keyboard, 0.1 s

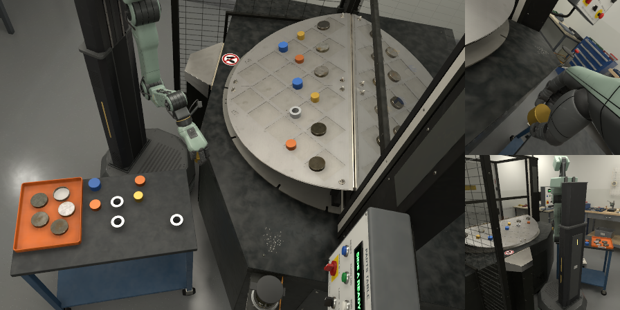R -14 1386 971, 7 100 -7, 55 -10 -83, 31, tips 19 29 148, 31 78 150, 8 79 150, -13 52 68. Base. Camera 2292, 8 81 58, 100 -9 0

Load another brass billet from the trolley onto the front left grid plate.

> d20 r6 w14 q2 x15
